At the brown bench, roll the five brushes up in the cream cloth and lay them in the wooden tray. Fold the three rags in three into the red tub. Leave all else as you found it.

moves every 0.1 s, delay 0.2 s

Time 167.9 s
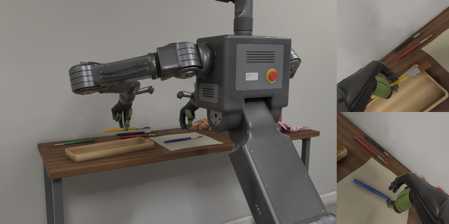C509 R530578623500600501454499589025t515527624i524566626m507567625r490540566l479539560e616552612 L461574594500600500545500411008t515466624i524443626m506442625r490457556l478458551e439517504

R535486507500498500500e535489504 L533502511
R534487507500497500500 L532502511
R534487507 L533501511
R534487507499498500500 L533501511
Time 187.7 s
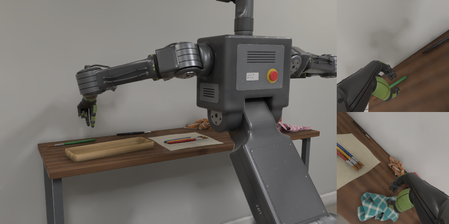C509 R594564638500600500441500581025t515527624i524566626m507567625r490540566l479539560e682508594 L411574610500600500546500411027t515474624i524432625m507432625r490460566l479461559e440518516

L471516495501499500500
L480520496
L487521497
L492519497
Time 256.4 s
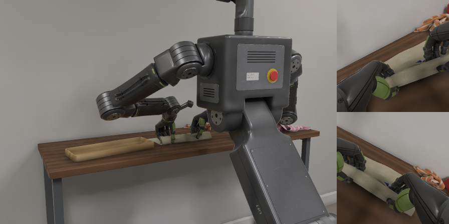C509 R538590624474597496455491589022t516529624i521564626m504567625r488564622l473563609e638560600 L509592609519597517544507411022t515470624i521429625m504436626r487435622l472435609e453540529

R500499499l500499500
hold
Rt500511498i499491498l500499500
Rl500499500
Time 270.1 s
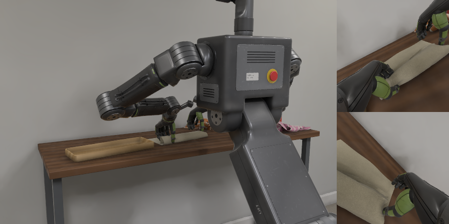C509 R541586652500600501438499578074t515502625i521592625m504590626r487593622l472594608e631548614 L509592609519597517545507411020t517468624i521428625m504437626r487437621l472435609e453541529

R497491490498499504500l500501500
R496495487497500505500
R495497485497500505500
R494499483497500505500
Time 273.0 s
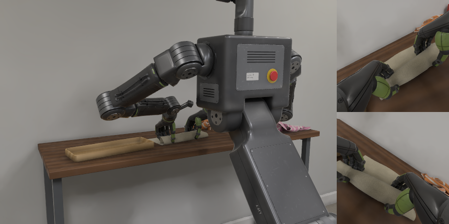C509 R534591632478597490439494579043t515514625i521572626m504573626r487572622l473572610e635557605 L509592609519597517545507411019t517467624i521429624m504436626r487437621l472435609e452540529

R501502498t500510499i500496499m500498499r500496500l500498500
R501501498
R502501498500501500500l500499500
hold
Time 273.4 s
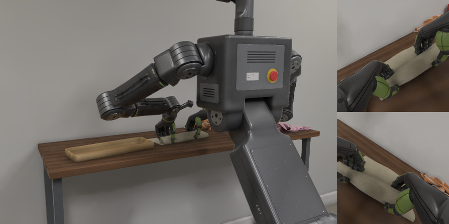C509 R534591632477597490439494579041t516516625i521572625m504571625r487568622l473570610e635557604 L509592609519597517545507411019t517467624i521429624m504436626r487437621l472435609e452540529

Ri500495499m500497499r501497499
R501502498500501500500t500510498i500494499
R502502498t500512498i500494499
R501500498501501501500t500510499i500495500m500497500r500498500 Lr500501500
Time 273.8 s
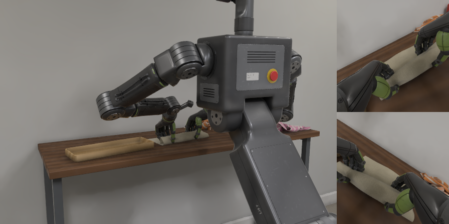C509 R534591631477597490440494580034t516520624i521569625m504569625r488566622l473570610e636557604 L509592609519597517545507411018t517467624i521429624m504436626r487437621l472435609e452540529

R501500499t499504500i500498500m500498500
R501500499t499504500i500497500r500496500
R501500499500501500500t499507499i500496499m500498500r500495499 Lm501507498
R501500498t500508499m500497500
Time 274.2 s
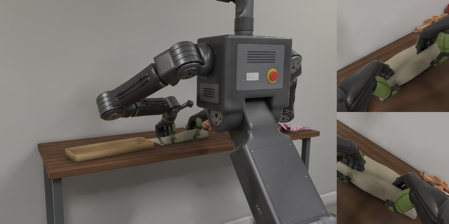C509 R535591631476597491441493580028t516523624i521566625m504567625r487566622l473570610e636558603 L509592609519597517545507411018t517467624i521430624m503436626r487437621l472435609e453540529

R501501498500501500500t500510498i499495499r500495499
Rt500511498i499495499m500497500
Ri500495499r500497499
Rt500511498i500495499m500497499
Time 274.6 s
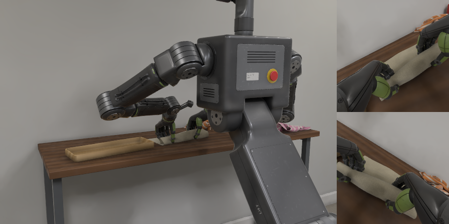C509 R535591631476597491442493581025t516524624i521564625m504566625r487565622l473570610e636558603 L509592609519597517545507411018t517467624i521430624m504436626r487437622l472435609e452540529

Rm500496499r501496499
Rt500511498r501497499
R501502499
Ri500496500
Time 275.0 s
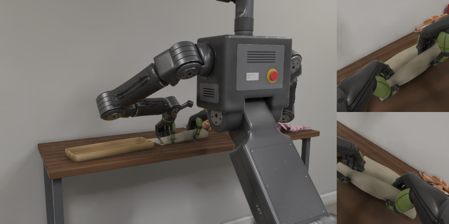C509 R535591631476597492442493581024t516525624i521562624m504565625r487565622l473570610e636558603 L509592609519597517545507411018t517467624i521430624m504436626r487437622l472435609e452540529

hold
Rt500512497i500496499m500495499
Ri500496499
Rr500498499
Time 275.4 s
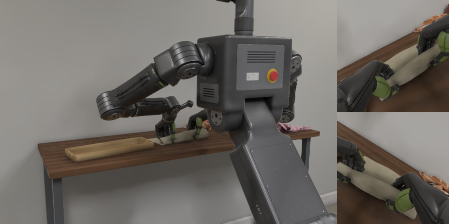C509 R535591631476597492442493581023t516525624i521561625m504565625r488565622l473570610e636558603 L509592609519597517545507411018t517467624i521430624m504436626r487437622l472435609e452540529

hold
hold
R501502499499500499500 L501501500499500499500
R501502499498500498500r500499500 L501500500498500499500
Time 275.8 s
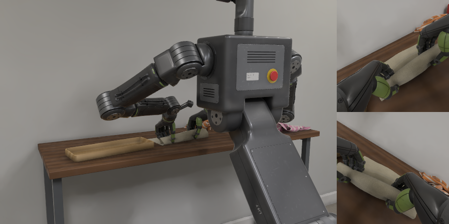C509 R535591631476597492442492581023t516525624i521561625m503565626r488565621l473570610e636558603 L509592609519597517545507411018t517467624i521430624m504436626r487437622l472435609e452540529

R500501500496500497500 L501500500497500498500
R500501500495500496500 L500499500496500497500
R500500500494501496500 L500499501495500496500
R500500500493501495500 L500498501494500495500
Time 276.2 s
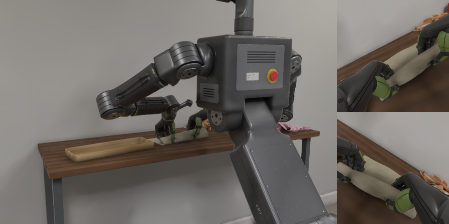C509 R535591631479597487442498581023t516525624i521561625m503565626r488566622l473570610e634557605 L509592609521597513544502410018t517467624i521430624m504436626r487437622l472435609e452539529

R499499501492500495500 L500497501493500494500
R499498501492500494500 L500497501492500494500
R499497501492500494500 L500497502492500494500i500501500l501501500
R499497501492500494500i500497499 L499497502492500494500
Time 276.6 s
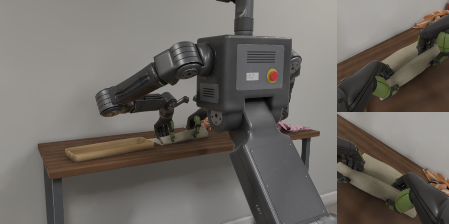C509 R535591631486596477442511581022t516526624i521560625m503565626r488566622l473570610e630555608 L509592610529596502544489411018t517467624i521430624m504436626r487437622l472435609e452537531

R499496502492500494500m501494498 L499497501492500494500
R498496502491500495500 L500496501491500494500
R498496502491500495500 L500497501491500494500e500492509
R499497501492500494500 L500497502492500494500
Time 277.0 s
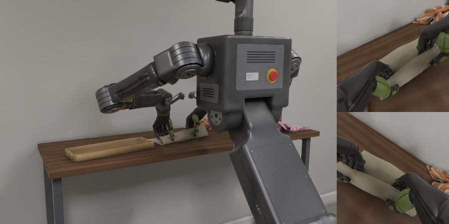C509 R534590632495593465444526578022t515526624i521560624m504565626r488566622l473570610e624553611 L508591610537592490543474413017t517466624i521430624m504437626r487437622l473436609e452535534

R499497501492501494500 L499497502492500494500
R499498501492500494500i499498500r500499500 L499497501492500494500t500498500m500502500r500501500l500501500
R499498501492500494500t500504500 L499497501492500494500t499501500i500499500
R499498502492500494500t500502500m500499500 L499498501492500494500t499502501i500498501m500501500
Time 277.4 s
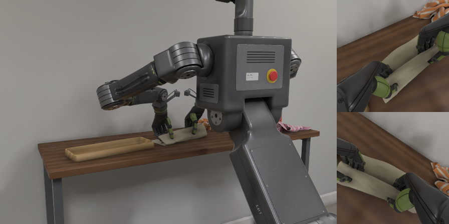C509 R534589632502588453447541574012t516533622i521559624m504561624r488564622l473570610e618551614 L508590611545587479540459418010t516461622i521430624m504442625r487438621l473436609e452532537

R499498502492500494500t500501501i500498500r500499500 L499498501492500494500t499503501r500501500
R500498502492500494500t500499501i500499500 L499498501492500494500
R500498501492500495500m500499501 L500498501492500495500t500502501r500501500l500501500
R499498501492500495500t500499500 L500498501492501495500
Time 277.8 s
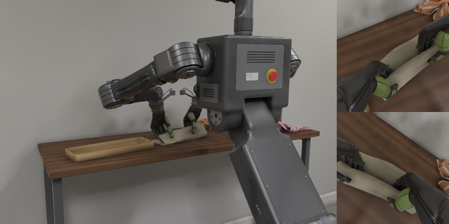C509 R534588633510581442451555568011t515533623i521559625m504560624r488563622l473570610e612548616 L508589611553579468535446424013t515464623i521428625m504443625r487439621l473437609e453532540

R499498501492500494500t500499500 L499498501492501494500
R499498501492500494500 L499499501492500494500r500501500
R499498501492500494500 L500499501492500494500
R499499501492500494500t500499500 L500499501492500494500
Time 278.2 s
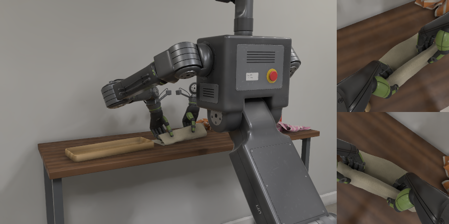C509 R533588633517572432456567560012t515531624i520559625m504559625r488563622l473570610e605545617 L507589611559570459530434431015t515466624i521428625m504443625r487440621l473438609e456532543

R500499502493500495500 L500499500492500495500t500501500
R500499501494500496500 L500499500493500496500
R500499500495500496500e488490502 L500498501495500497500
R500499500496500497500 L500498500496500497500
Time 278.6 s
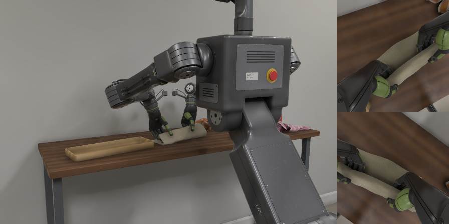C509 R533587634522562425462576552014t515530624i520559625m504559625r488563622l473570610e598542618 L507588612564560451524424440015t515466624i521428625m504443625r487440621l473438609e459533547

R500498500497500498500e492490503 L500499500497500497500
R501499500498500498500e494492503 L500500499497500498500
R501499500499501499500e497494503
Re498498501
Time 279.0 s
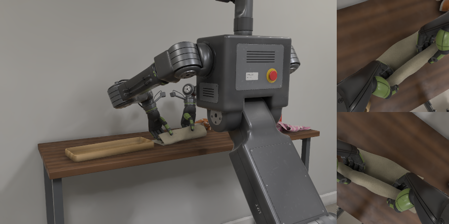C509 R533587634524557422465581548014t515530624i520559625m504559625r488563622l473570610e595538619 L507588612566554448521420444016t515467624i521428625m504443625r487440621l473438609e460533549

hold
hold
hold
hold
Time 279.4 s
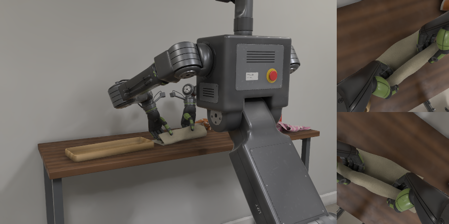C509 R533587634524557421466581548014t515530624i520559625m504559625r488563622l473570610e595538619 L507588612566554448521420444016t515467624i521428625m504443625r487440621l473438609e460533549

hold
hold
L501498498
hold
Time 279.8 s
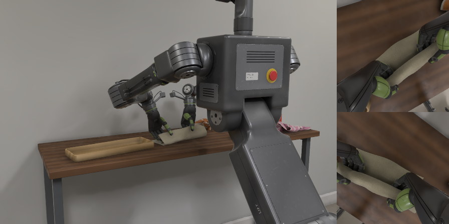C509 R533587634524557421466581548014t515530624i520559625m504559625r488563622l473570610e595538619 L507588612566554448521420444016t515467624i521428625m504443625r487440621l473438609e460533549

L501499499
hold
Rt500504500i500498500m500499500
hold
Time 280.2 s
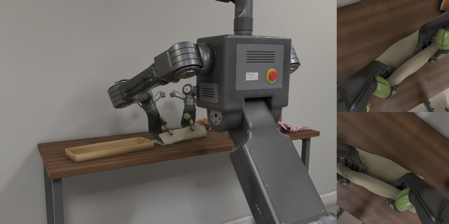C509 R533587634524557421466581548014t515530624i520559625m504559625r488563622l473570610e595538619 L507588612566554448521420444016t515467624i521428625m504443625r487440621l473438609e460533549

hold
Ri500497499m500499499
Rt501504499i500496499m500498500
hold
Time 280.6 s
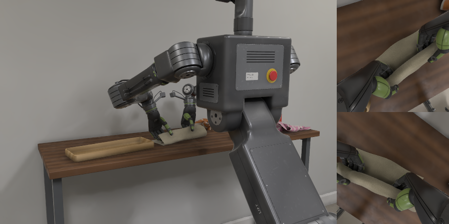C509 R533587634524557421466581548012t515532624i521559625m504558625r488563622l473570610e595538619 L507588612566554448521420444016t515467624i521428625m504443625r487440621l473438609e460533549

hold
Lm500500501
Lt500505500i500506500m500492501r500494500l500494500
L500499500t500512500i500499500m500486500r500487500l500490500
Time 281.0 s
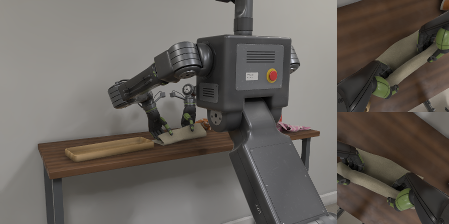C509 R533587634524557421466581548009t515533624i521558625m504556625r488563622l473570610e595538619 L507588612566554448521420444016t515467624i521428625m504443625r487440621l473438609e460533549

L499498501500499501500m500487500r501490500l500490500
L498498502500498502500r500491500l500492500
L497498504500498503500i500499500
L497498504500498504500m500498500r500497500
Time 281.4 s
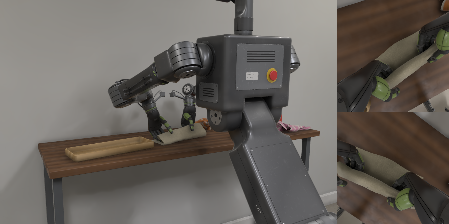C509 R533587634524557421466581548009t515533624i521558625m504556625r488563622l473570610e595538619 L506588613566555449523420444034t515478624i521428625m504429625r488429621l473427609e460533549

L497498504501498504500
L498497504502498503500
L498497504502498503500
L498498504502498503500r500501500
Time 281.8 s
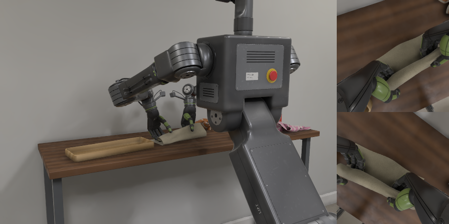C509 R533587634524557421466581548009t515533624i521558625m504556625r488563622l473570610e595538619 L505587615565559451529422444036t515479624i521428625m504428625r488426621l473425609e460531550

L499498504503498503500
L499498503503498503500
L498499503502498504500
L499499502501499503500
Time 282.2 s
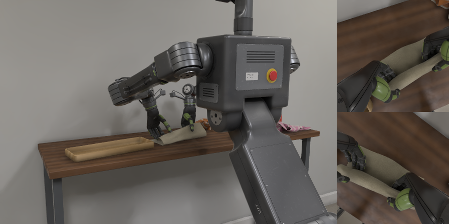C509 R533587634524557421466581548009t515533624i521558625m504556625r488563622l473570610e595538619 L504587617563564456534426442036t515479624i521428625m504428625r488427621l473425609e460531550

L500499501501499502500
L500499501
hold
hold
